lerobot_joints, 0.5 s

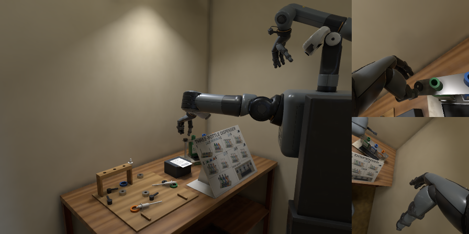R joints 143 30 -81 62 -69 105 -149, 387 117 641, -7 -39 -92, 89 39 -23, 96, tips 17 -13 122, 29 106 123, 6 107 125, -18 107 121. L joints -8 94 -12 98 51 -61 85, 486 651 201, 0 2 -100, -45 -89 -1, 39, tips 17 -19 124, 26 -74 125, 6 -74 124, -13 -40 66. Torso joints 738. Base. Camera -967 267 653, 93 29 -23, 29 -96 -1
{"right_j1.pos": 143.3, "right_j2.pos": 30.3, "right_j3.pos": -80.8, "right_j4.pos": 61.8, "right_j5.pos": -68.8, "right_j6.pos": 104.7, "right_j7.pos": -149.2, "right_grip.pos": 100, "right_thumb_x.pos": 16.8, "right_thumb_y.pos": -12.8, "right_thumb_z.pos": 121.9, "right_index_x.pos": 29.1, "right_index_y.pos": 106.0, "right_index_z.pos": 123.5, "right_middle_x.pos": 5.6, "right_middle_y.pos": 107.0, "right_middle_z.pos": 124.6, "right_ring_x.pos": -18.0, "right_ring_y.pos": 106.8, "right_ring_z.pos": 121.1, "left_j1.pos": -8.5, "left_j2.pos": 94.2, "left_j3.pos": -11.7, "left_j4.pos": 97.7, "left_j5.pos": 51.2, "left_j6.pos": -61.2, "left_j7.pos": 85.2, "left_grip.pos": 41, "left_thumb_x.pos": 17.2, "left_thumb_y.pos": -18.7, "left_thumb_z.pos": 123.5, "left_index_x.pos": 26.0, "left_index_y.pos": -74.5, "left_index_z.pos": 124.7, "left_middle_x.pos": 5.6, "left_middle_y.pos": -74.1, "left_middle_z.pos": 124.2, "left_ring_x.pos": -13.1, "left_ring_y.pos": -40.3, "left_ring_z.pos": 66.4, "t1.pos": 737.9, "forward.pos": 0.0, "left.pos": 0.0, "turn_left.pos": 0.0}

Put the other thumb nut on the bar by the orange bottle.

{"right_j1.pos": 143.3, "right_j2.pos": 30.1, "right_j3.pos": -80.8, "right_j4.pos": 61.8, "right_j5.pos": -68.8, "right_j6.pos": 104.6, "right_j7.pos": -149.0, "right_grip.pos": 100, "right_thumb_x.pos": 16.8, "right_thumb_y.pos": -12.7, "right_thumb_z.pos": 121.9, "right_index_x.pos": 29.1, "right_index_y.pos": 105.9, "right_index_z.pos": 123.5, "right_middle_x.pos": 5.6, "right_middle_y.pos": 107.0, "right_middle_z.pos": 124.6, "right_ring_x.pos": -18.0, "right_ring_y.pos": 106.8, "right_ring_z.pos": 121.1, "left_j1.pos": -33.5, "left_j2.pos": 88.7, "left_j3.pos": 18.3, "left_j4.pos": 101.6, "left_j5.pos": 54.2, "left_j6.pos": -56.4, "left_j7.pos": 65.1, "left_grip.pos": 45, "left_thumb_x.pos": 17.2, "left_thumb_y.pos": -16.7, "left_thumb_z.pos": 123.5, "left_index_x.pos": 26.0, "left_index_y.pos": -76.5, "left_index_z.pos": 124.7, "left_middle_x.pos": 5.6, "left_middle_y.pos": -76.2, "left_middle_z.pos": 124.2, "left_ring_x.pos": -13.3, "left_ring_y.pos": -40.4, "left_ring_z.pos": 65.8, "t1.pos": 739.0, "forward.pos": 0.1, "left.pos": 0.0, "turn_left.pos": 0.0}
